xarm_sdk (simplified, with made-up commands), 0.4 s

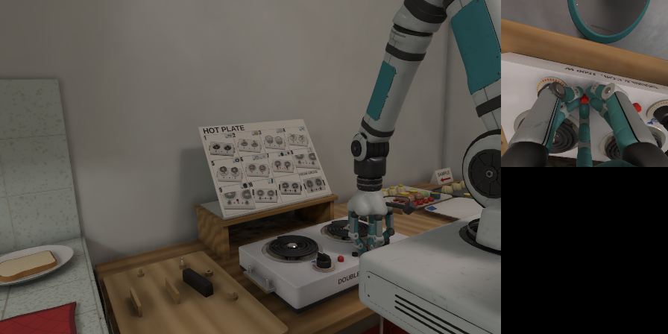R 406 -81 84, 0 0 -100, 65 76 0, 18, tips 0 -17 146, 16 -5 146, 10 14 146, -10 13 146, -17 -5 146. Base. Camera -159 554 446, 87 -47 -18, -48 -87 -5
arm.set_servo_cartesian([406.1, -81.0, 84.5, -179.9, 0.2, 139.8])
arm.set_gripper_position(95)
arm.move_thumb(0.0, -16.6, 145.9)
arm.move_index(15.8, -5.3, 146.3)
arm.move_middle(10.5, 14.0, 146.0)
arm.move_ring(-9.9, 13.0, 145.8)
arm.move_little(-17.3, -5.4, 146.1)
base.move(0.0, 0.0, 0.0)

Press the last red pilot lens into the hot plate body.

arm.set_servo_cartesian([406.2, -81.9, 91.2, -179.9, 0.2, 139.8])
arm.set_gripper_position(96)
arm.move_thumb(0.0, -16.6, 146.9)
arm.move_index(13.8, -4.3, 146.7)
arm.move_middle(9.9, 13.2, 146.3)
arm.move_ring(-9.8, 12.9, 146.8)
arm.move_little(-16.1, -5.4, 146.0)
base.move(0.1, 0.1, 0.0)
